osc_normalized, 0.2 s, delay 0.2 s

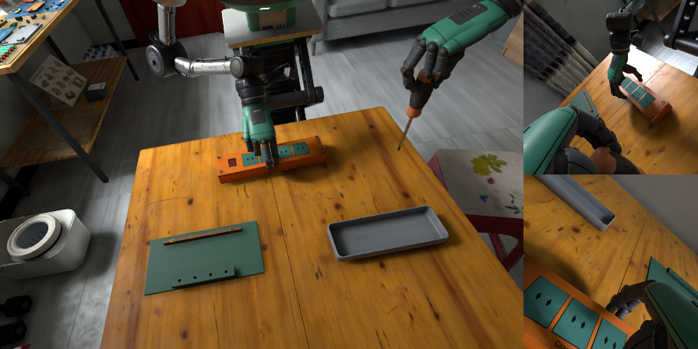R 357 -78 721, 1 1 -100, 100 4 1, 67, tips 15 6 124, 23 87 125, 6 88 125, -10 40 62, -21 40 55. L 440 224 928, 4 -4 -100, 12 99 -3, 24, tips 14 -27 124, 23 -65 125, 6 -67 126, -10 -43 56, -21 -38 54. Base. Camera 856 -111 1237, -64 1 -77, 13 99 -10

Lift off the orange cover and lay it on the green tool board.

[0.000, 0.000, 0.025, 0.000, 0.000, 0.000, -0.08, 0.000, 0.000, 0.000, 0.000, 0.000, 0.000, 0.000, 0.000, 0.000, 0.000, 0.000, 0.000, -0.001, 0.003, -0.007, 0.000, 0.000, 0.000, 0.000, 0.000, 0.000, 0.80, 0.000, 0.000, 0.000, 0.000, 0.000, 0.000, 0.000, 0.000, 0.000, 0.000, 0.000, 0.000, 0.000, 0.000, 0.000, 0.000, 0.000, 0.000]
